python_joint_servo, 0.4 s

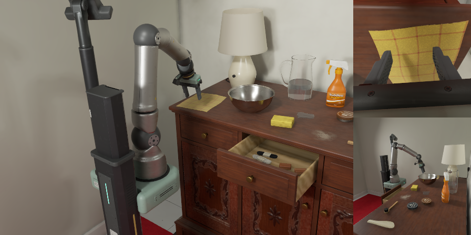R joints 11 4 28 119 -8 40 15, 478 114 230, 31 4 -95, -12 99 0, 60. Torso joints 411. Base. Camera -859 -1003 896, 67 62 -41, 66 -75 -6
arm.servo_j([0.192, 0.069, 0.489, 2.078, -0.133, 0.698, 0.260])
arm.gripper.move(0.060)
torso.move(0.411)
base.move(0.000, 0.000, 0.000)

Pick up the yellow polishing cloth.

arm.servo_j([0.166, 0.082, 0.501, 2.071, -0.163, 0.691, 0.312])
